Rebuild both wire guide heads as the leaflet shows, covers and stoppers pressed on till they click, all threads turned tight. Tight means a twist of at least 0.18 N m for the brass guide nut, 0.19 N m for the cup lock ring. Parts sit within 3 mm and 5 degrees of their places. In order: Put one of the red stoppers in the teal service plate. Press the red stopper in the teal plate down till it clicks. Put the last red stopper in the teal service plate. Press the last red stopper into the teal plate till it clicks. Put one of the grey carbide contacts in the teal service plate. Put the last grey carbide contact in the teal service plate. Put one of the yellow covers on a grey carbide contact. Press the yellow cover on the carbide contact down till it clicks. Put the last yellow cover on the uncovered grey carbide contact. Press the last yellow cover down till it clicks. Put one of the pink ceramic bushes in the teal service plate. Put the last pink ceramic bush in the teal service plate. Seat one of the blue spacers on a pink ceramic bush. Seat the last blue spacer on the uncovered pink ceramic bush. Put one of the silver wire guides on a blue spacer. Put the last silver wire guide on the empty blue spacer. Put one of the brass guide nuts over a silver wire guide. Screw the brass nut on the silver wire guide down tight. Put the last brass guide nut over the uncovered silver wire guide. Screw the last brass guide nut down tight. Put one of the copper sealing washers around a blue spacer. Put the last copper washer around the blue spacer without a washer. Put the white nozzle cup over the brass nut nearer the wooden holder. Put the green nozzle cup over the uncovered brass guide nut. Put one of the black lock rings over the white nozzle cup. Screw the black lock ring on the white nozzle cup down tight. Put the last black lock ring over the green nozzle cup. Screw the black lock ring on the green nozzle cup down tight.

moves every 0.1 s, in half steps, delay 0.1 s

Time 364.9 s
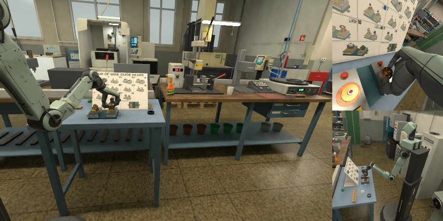C521 R412592505500600500571500570019t523529629i523582630m508553578r487550569e374570404

Rt499502499i500498500
Rt499500500i500499500
Rt500499500i500501500
hold
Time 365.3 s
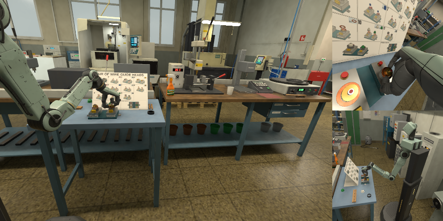C521 R412592505500600500571500570019t522529629i523582630m508553578r487550569e374570404

Rt501498500i500501500
Ri500502500
Rt500495500i499506500m500500501r500500501
Rt499495500i498508500m500499505r500499505
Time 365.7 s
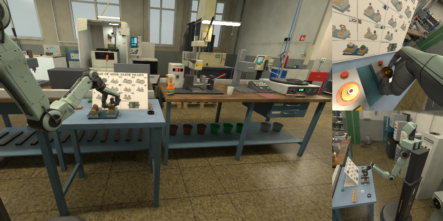C521 R412592505500600500571500570022t523527629i523584630m508553578r487550569e374570404

Ri499506500m500500507r500499507
Ri499502500m500500507r500499507
Ri500499500m500500506r500499505
Rr500499503
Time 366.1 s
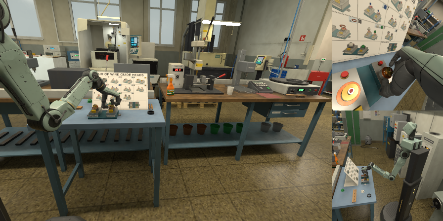C521 R412592505500600500571500570030t522522629i522591630m508553585r487549576e374570404

Rm500500503r500500502
hold
hold
R500492500
R500484500
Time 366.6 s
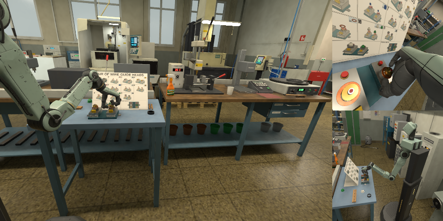C521 R412592505500600500571500570030t522522629i522590630m508552590r487549579e374570404

R500468500
R500456500
R501450502
R500452500
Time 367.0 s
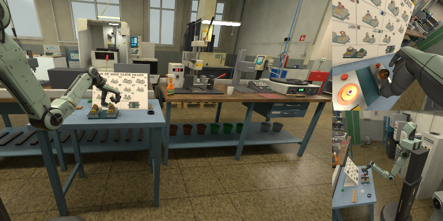C521 R412586505500600500571500570030t522522629i522590630m508552590r487549580e375569407

R500464500
R500478500
hold
R500498500
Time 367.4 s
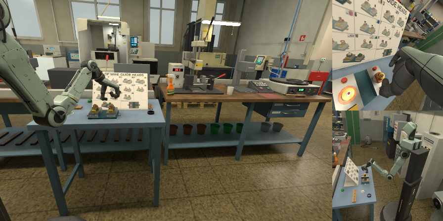C521 R412578505500600500571500570030t522522629i522590630m508552590r487549580e376568410

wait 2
Rt500500501i500501503
Rt500495509i498508512
Rt500483517i497521518
Rt499472517i498527514
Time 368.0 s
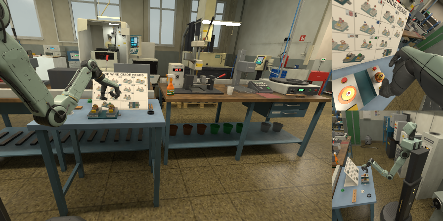C521 R412577505500600500571500570032t522521632i521593635m508552590r487549580e376568411

Rt501473509i500520506
Rt499482501i501509501
Rt498492499i501506499
hold
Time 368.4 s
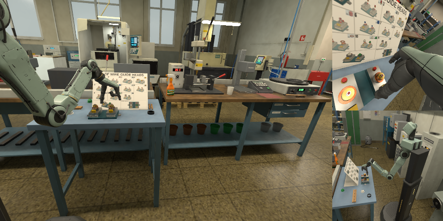C521 R412577505500600500571500570075t522492649i519620649m508552590r487549580e376568411

hold
hold
R490498499t500502501i500492502
R478498499t500505501i500488502
R460500499t500509501i500486501
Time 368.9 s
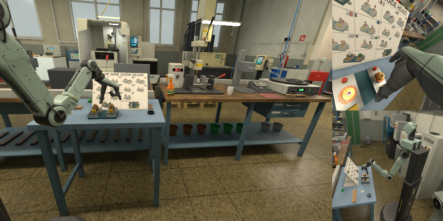C521 R411577505500600500571500570082t519487648i520625648m508552590r487549580e376568411

R441500499t500511501i500489500
R428502498t500509501i499490500
R423502498t500507499i499490500
R422500499500500500500t500505498i500489500
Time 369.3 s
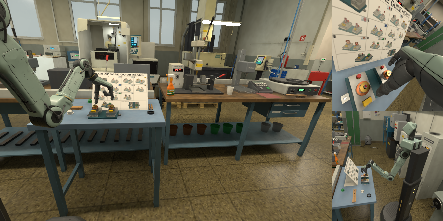C521 R399577504500600500571500570060t520500650i520606650m508552590r487549580e372568409

R423500498t500507499i500489500
R422500496t500509500i500489500
R421500498t500510500i500495500
R422502499t500511500i500495500
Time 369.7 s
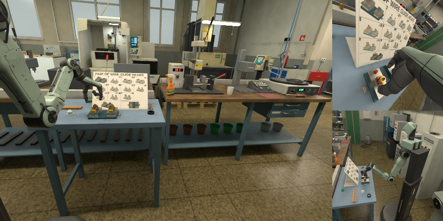C521 R382577504500600500571499570045t520508649i519592650m508552590r487549580e366569408

R423506498t500511500
R423514498t500499500i500498500
R425522500t500503500i501494499m500500498r500500499
R428528498t500501500i500499500m499500500r500499500
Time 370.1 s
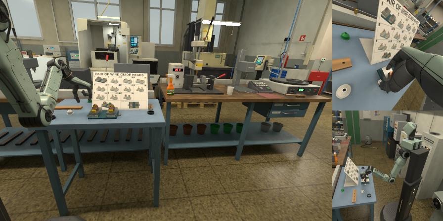C521 R364579504500600500571500570032t520519649i519588650m508552590r487549580e360568408

R431530498t500505500
R431532498t500505500m500500501r500500501
R433532499t500503500i500498500
R445530499t500506499i500494499m500500497r500501497
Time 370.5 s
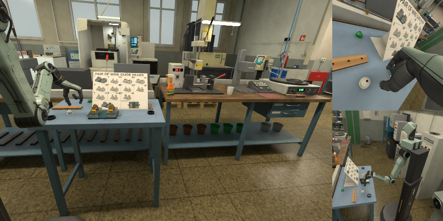C521 R348586503500600500571500570029t520522649i520587650m508552589r487548580e356568407

R458526498t500502500i500501500m500500501r499500500
R476524499m500500501r500500501
R491520501
hold
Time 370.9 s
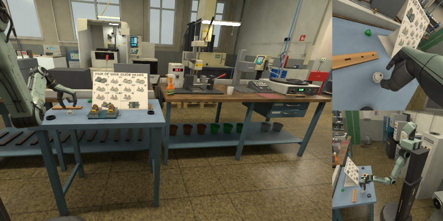C521 R339591503500600500571500570024t520525648i520585650m508552589r486548579e353568407

hold
hold
hold
hold
R500508500
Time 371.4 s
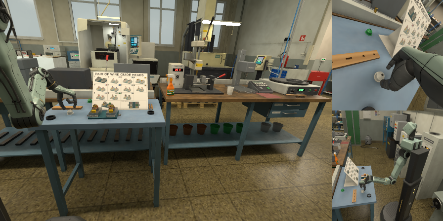C521 R338593503500600500571500570026t520525649i520587650m508552590r487549580e353568406

R498518501t500502500i500498500
R497530502t500503500i500497500r500500499
R495538503t500507499i500493499m500500497r500500497
R497532502t500501500i500499500m499500500r500500499
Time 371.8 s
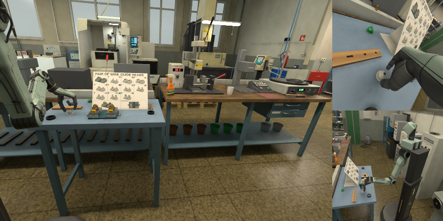C521 R338598504500600500571500570023t520527649i520585650m508552590r487549580e354569406

R498520501m500500501r500500501
R500510500i500502500
Rt500499500
hold
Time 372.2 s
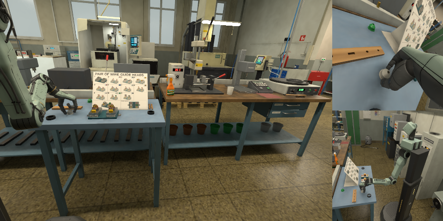C521 R338602504500600500571500570022t520528649i520585650m508552590r487549580e354569405

Rt500502500i500499500
Rt500505500i500496500
hold
Rt500504500i500496500
Rt500501500i500499500
Rt500504499i500496499m500500498r500500498
Ri500495499m500499496r500500496
Rt500506499i500494499
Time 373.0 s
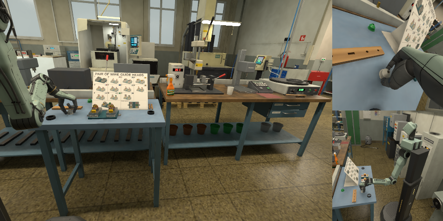C521 R338602504500600500571500570016t520532649i520582650m508552589r487549579e354569405

Rm500500496r500500496
Ri501495499m500500496r500500497
Rm500500496r500500497
R500498500i501494499m500500496r500501497
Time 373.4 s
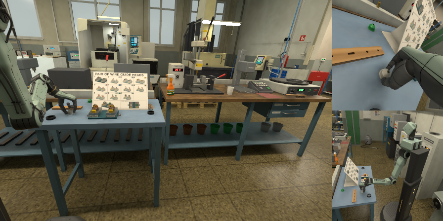C521 R338602504500600500571500570015t520532649i520581650m508552584r487549574e354569405

R500490500t501506499r500501497
R501480502m500501497r500501497
R507462500r500501498
R518448498t500507499m500501498r500501498
